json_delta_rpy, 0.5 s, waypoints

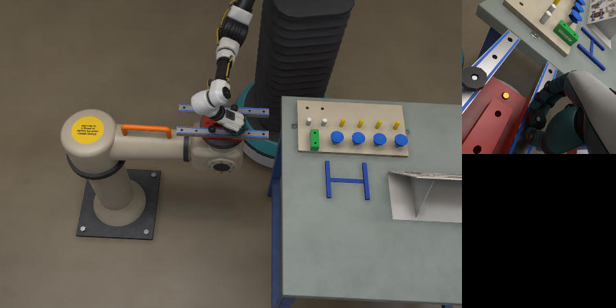R 500 -374 911, 0 -1 -100, 16 99 -1, 23, tips 14 29 124, 23 66 125, 7 67 125, -10 40 63, -21 39 57. Base. Camera 1456 -541 2524, -47 8 -88, 13 99 2

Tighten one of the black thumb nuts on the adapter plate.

{"arm": {"position": {"x": -2.0, "y": 1.9, "z": 0.2}, "rotation": {"roll": 0.3, "pitch": 0.1, "yaw": -55.9}, "grip": 0.09, "thumb": {"thumb_x": 2.3, "thumb_y": 5.1, "thumb_z": -1.0}, "index": {"index_x": -0.5, "index_y": -2.4, "index_z": 0.0}, "middle": {"middle_x": 0.0, "middle_y": -2.9, "middle_z": -1.0}, "ring": {"ring_x": 0.1, "ring_y": 0.9, "ring_z": -4.6}, "little": {"little_x": 0.0, "little_y": 1.1, "little_z": -3.3}}}
